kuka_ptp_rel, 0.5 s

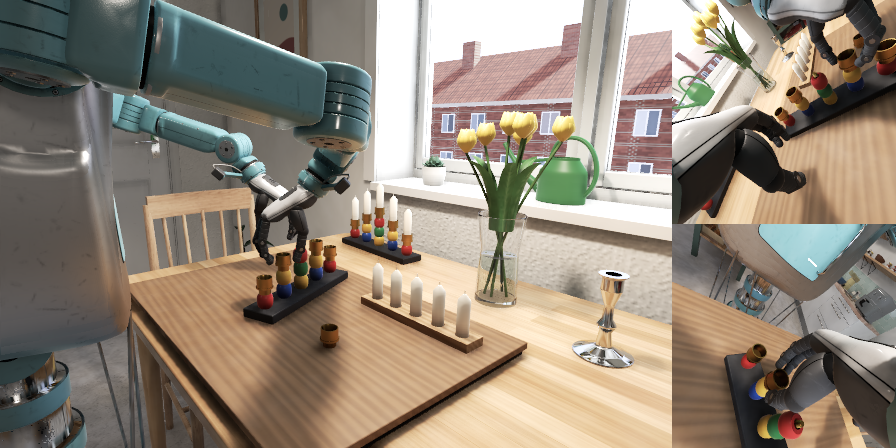R joints 85 9 -98 65 121 -80 -100, 432 -11 126, -1 0 -100, -86 52 1, 35, tips 15 22 125, 24 72 126, 7 72 125. L joints 83 48 -98 99 75 -37 5, 519 160 125, 0 0 -100, -64 76 0, 52, tips 15 -13 124, 24 -80 126, 6 -80 125. Torso joints 303. Base. Camera 19 -706 374, 60 77 -23, 79 -62 0

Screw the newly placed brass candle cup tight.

R: PTP_REL {A1 0.11, A2 0.46, A3 -0.07, A4 0.89, A5 -0.24, A6 0.92, A7 1.71}
R: GRIP(22.1)
R: SET_thumb({thumb_x 0.6, thumb_y 6.0, thumb_z 0.0})
R: SET_index({index_x 0.1, index_y -8.6, index_z 0.1})
R: SET_middle({middle_x 0.0, middle_y -6.4, middle_z 0.0})
L: PTP_REL {A1 0.01, A2 -0.01, A3 0.00, A4 0.05, A5 -0.07, A6 -0.03, A7 0.08}
